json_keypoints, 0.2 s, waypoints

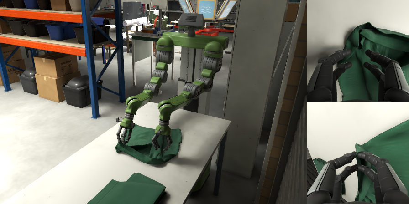R 781 -115 831, 52 1 -85, -85 -2 -52, 0, tips 19 -8 144, 18 5 143, -18 4 142, -18 -5 142. L 716 132 833, 20 3 -98, 14 -99 0, 33, tips 18 25 146, 18 -24 145, -18 -23 145, -18 24 146. Base. Camera 1835 730 1702, -79 -46 -41, -51 86 1
{"right": {"points": [717.7, -116.7, 932.9, 789.0, -114.9, 835.9, 772.0, -115.3, 825.4], "thumb": [18.6, -8.0, 144.3], "index": [18.4, 5.4, 143.2], "middle": [-18.4, 4.0, 142.5], "ring": [-18.4, -5.4, 142.5]}, "left": {"points": [692.0, 128.9, 950.5, 719.5, 106.1, 833.0, 712.2, 158.4, 833.0], "thumb": [18.3, 25.1, 145.7], "index": [18.4, -23.7, 145.3], "middle": [-18.4, -23.0, 145.4], "ring": [-18.4, 23.5, 145.6]}, "base": [0.0, 0.0, 0.000]}

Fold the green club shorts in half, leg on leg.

{"right": {"points": [718.3, -116.7, 934.0, 788.7, -114.8, 836.3, 771.6, -115.2, 826.0], "thumb": [18.7, 16.1, 129.4], "index": [18.4, -26.6, 121.2], "middle": [-18.4, -24.6, 122.9], "ring": [-18.4, 24.9, 122.1]}, "left": {"points": [698.0, 130.2, 916.5, 726.2, 105.1, 798.9, 717.1, 162.8, 798.9], "thumb": [18.3, 26.9, 146.3], "index": [18.4, -27.7, 146.3], "middle": [-18.4, -27.0, 146.4], "ring": [-18.4, 27.5, 146.6]}, "base": [0.4, 0.0, 0.000]}
